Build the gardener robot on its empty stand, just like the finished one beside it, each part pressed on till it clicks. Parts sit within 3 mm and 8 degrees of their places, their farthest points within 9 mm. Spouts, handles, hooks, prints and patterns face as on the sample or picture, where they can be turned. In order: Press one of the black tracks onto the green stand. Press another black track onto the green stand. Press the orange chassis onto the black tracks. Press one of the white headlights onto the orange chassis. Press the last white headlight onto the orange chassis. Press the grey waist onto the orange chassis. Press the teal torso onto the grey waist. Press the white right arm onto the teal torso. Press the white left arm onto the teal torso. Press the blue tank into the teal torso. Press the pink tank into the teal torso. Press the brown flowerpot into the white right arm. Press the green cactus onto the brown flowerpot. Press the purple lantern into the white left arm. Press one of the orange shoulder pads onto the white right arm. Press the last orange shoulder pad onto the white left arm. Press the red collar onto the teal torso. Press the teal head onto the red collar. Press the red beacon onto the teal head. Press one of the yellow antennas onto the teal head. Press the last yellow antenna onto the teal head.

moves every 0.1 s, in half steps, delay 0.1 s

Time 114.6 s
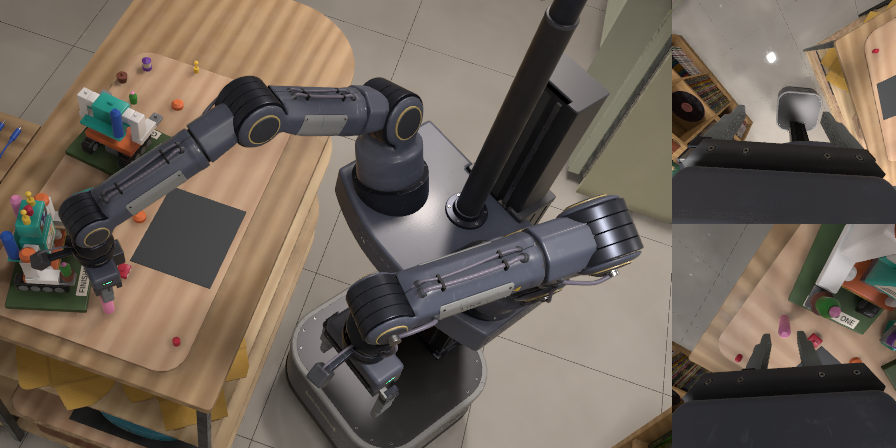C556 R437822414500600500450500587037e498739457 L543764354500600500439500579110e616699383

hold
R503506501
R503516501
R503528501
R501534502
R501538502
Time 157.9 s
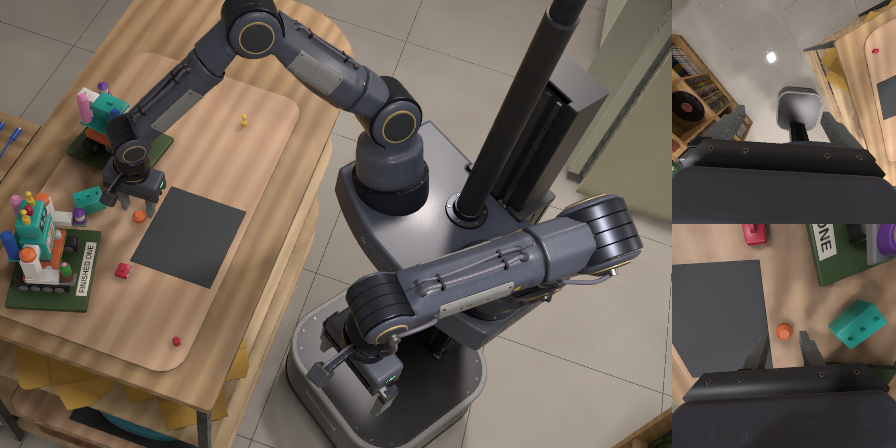C556 R443837467500600500403500526044e496725492 L543764354500600500439500579110e615699383

R503522501
R502526499
R500520500
R501514502
R503506501
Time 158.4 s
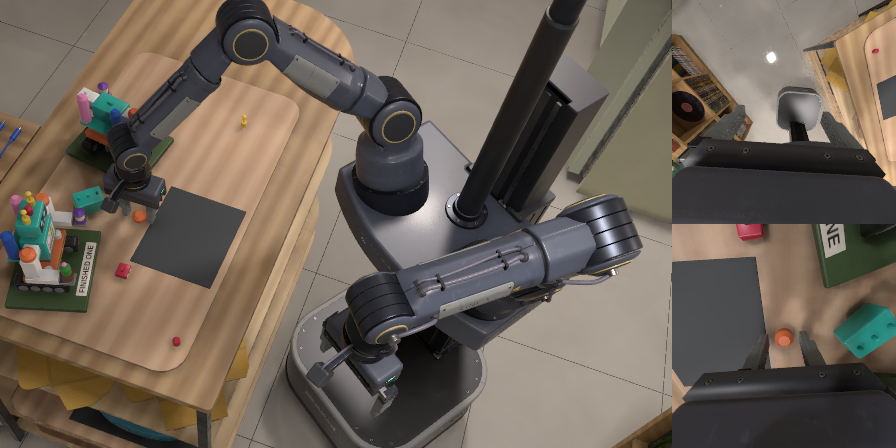C556 R443842467500600500403500526044e494728491 L543764354500600500439500579110e615699383

hold
hold
R502498499500500500460
R502498499500500500460
R502498499500500500460
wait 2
R501498502500500500468
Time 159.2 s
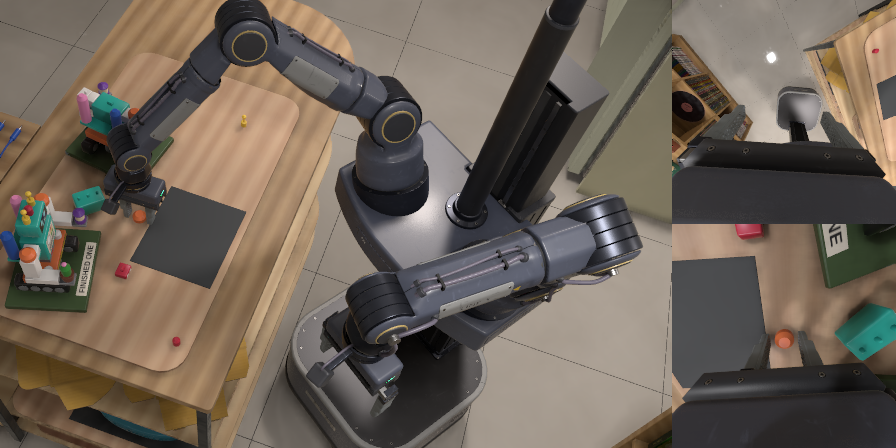C556 R443843467500600500403500526027e493728491 L543764354500600500439500579110e615699383

hold
R503498501
hold
hold
hold
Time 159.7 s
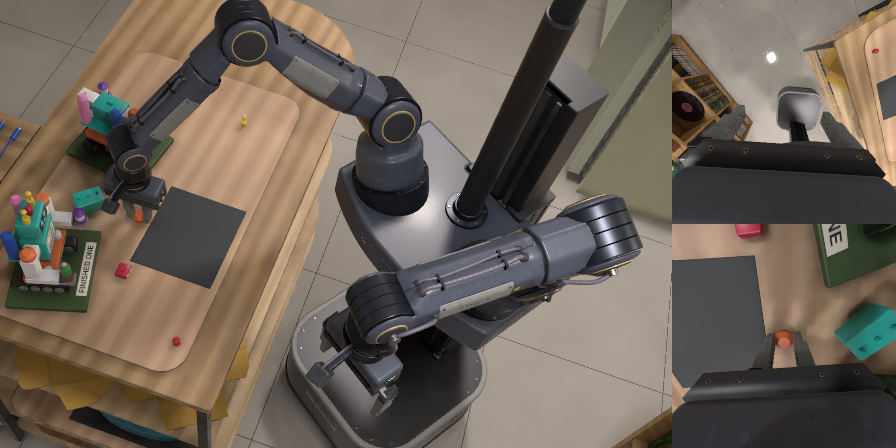C556 R443843468500600500403500526026e493728491 L543764354500600500439500579110e615699383

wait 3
R503476501
R501450502
R497420505498502501500
R494402513500504500500
R487390523500506500500
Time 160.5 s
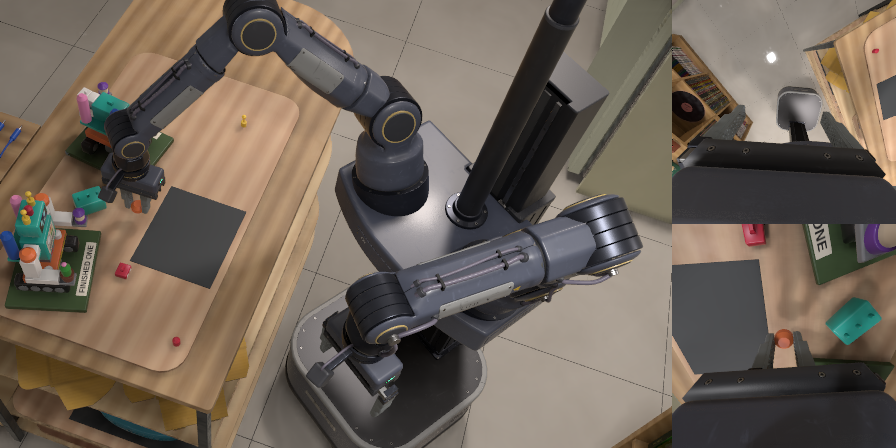C556 R443829469500600500404500528026e499721494 L543764354500600500439500579110e615699383

R481386531500506500500
R476390543500506500500
R472398551
R465404560500504500500
R458408566500506500500
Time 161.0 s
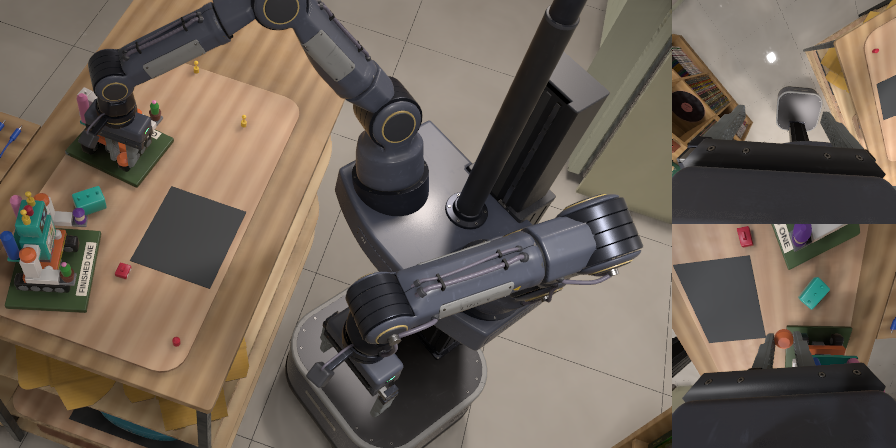C556 R437804478499600500405500531026e505715500 L543764354500600500439500579110e615699383

R455420576500506500500
R449430582500506500500
R445448589500506500500
R442466593502506499500
R444496594502506499500
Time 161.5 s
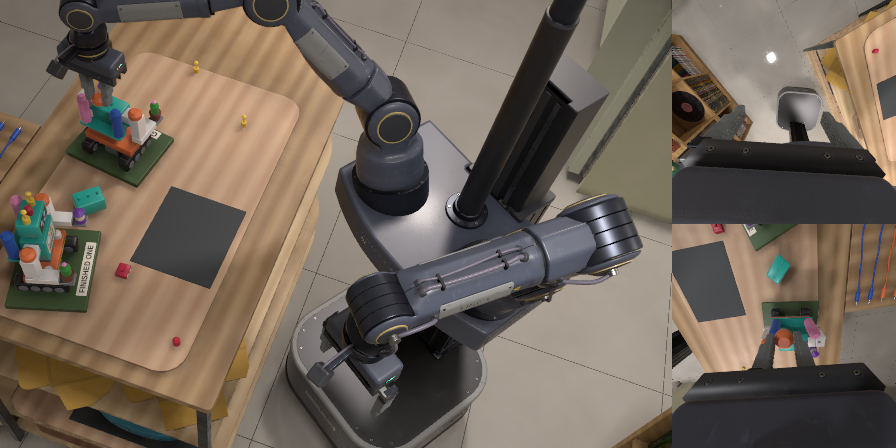C556 R423786499500600499407500536026e502718505 L543764354500600500439500579110e615699383

R448526584
R460554565501504502500
R477566539501506502500
R491558518
R500544506500504500500
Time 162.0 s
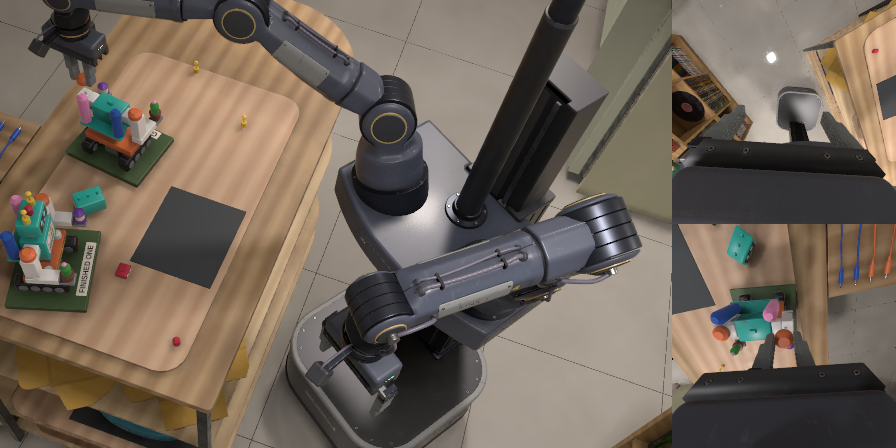C556 R413797516500600500409500541026e491733509 L542764354500600500439500579110e615699383

R503520501
R502506499
hold
hold
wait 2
R504496499
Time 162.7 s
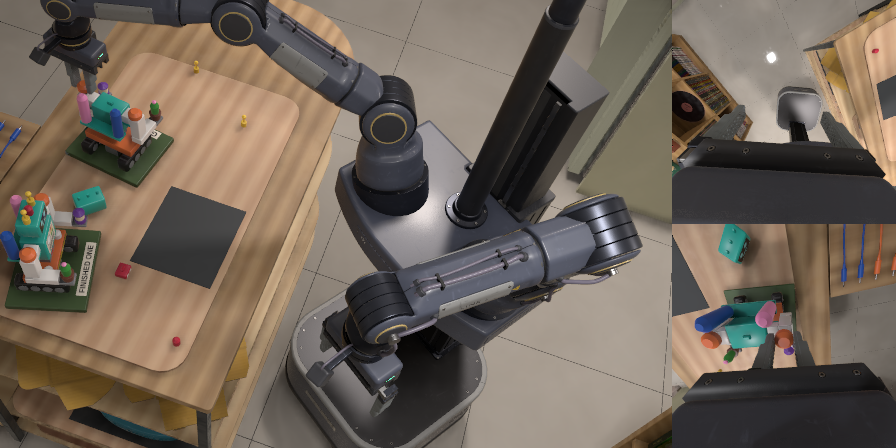C556 R412801516500600500409500542026e490736510 L543764354500600500439500579110e615699383

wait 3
R506502498501500502500
R506508498
R506510498
R503508501
R503508501
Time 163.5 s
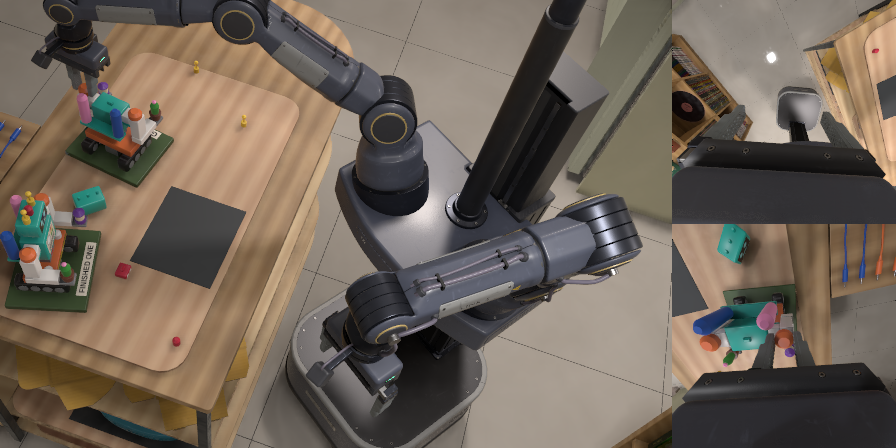C556 R413803516500600500409500542026e491734510 L543764354500600500439500579110e615699383

R503508501
R504506499
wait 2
R504508499
R504516499
R504526499
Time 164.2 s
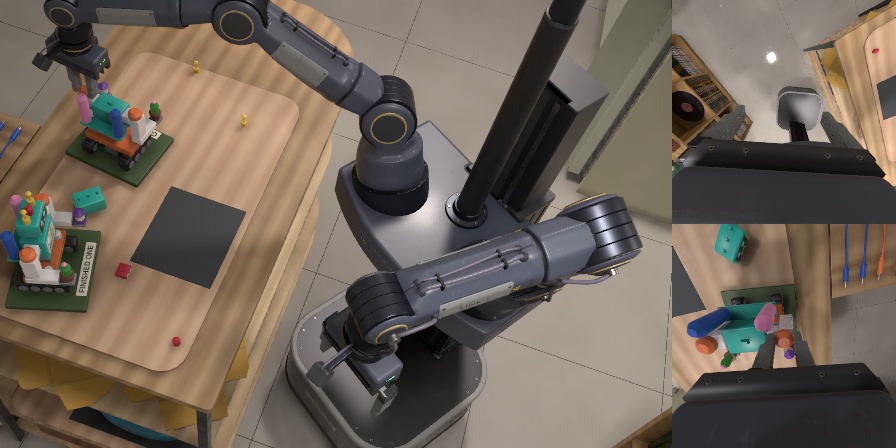C556 R413804516499600500409499542026e491735510 L543764354500600500439500579110e615699383

R504532499
R506534498
hold
hold
R506516500
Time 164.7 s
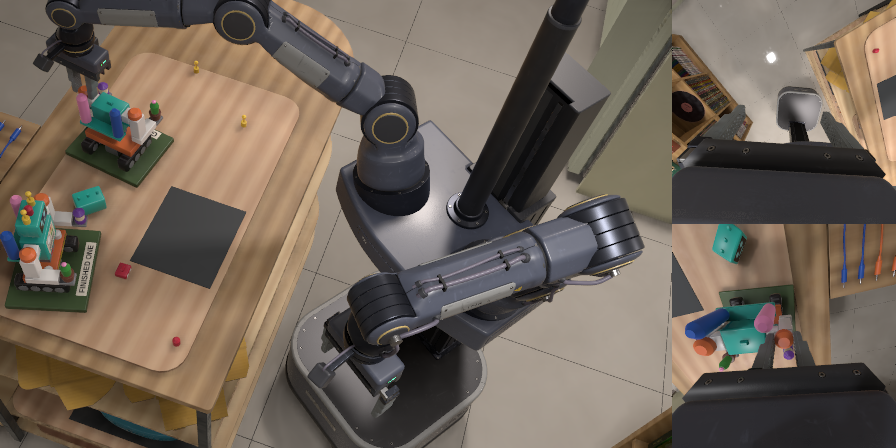C556 R412805516498600501409498542026e490735510 L543764354500600500439500579110e615699383

R506500500499500496510
R506498498499500496508
hold
hold
hold
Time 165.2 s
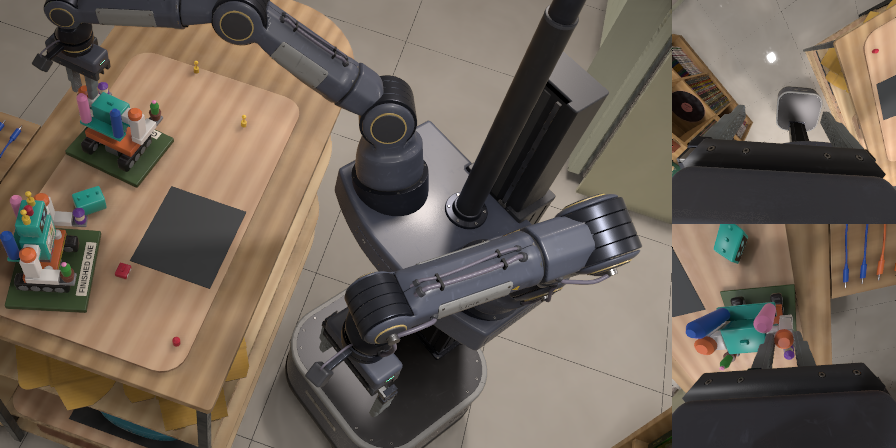C556 R413805516499600500409499541033e491735510 L543764354500600500439500579110e615699383

R503496501
R503494501500500500506
R504476501
R505454496
R508432480500498500500
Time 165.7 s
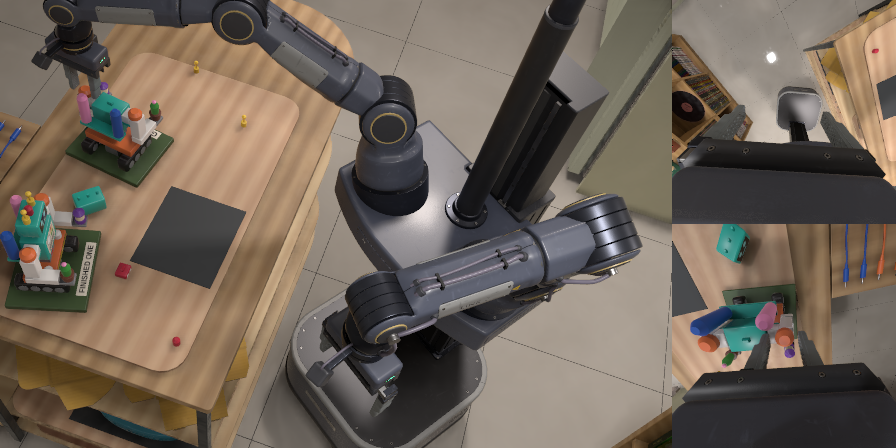C556 R413802516500600500409500542040e491735510 L542764354500600500439500579110e615699383

R516424459
R527446428500496500500
R536478404500496500500
R541510394500494500500
R541526392
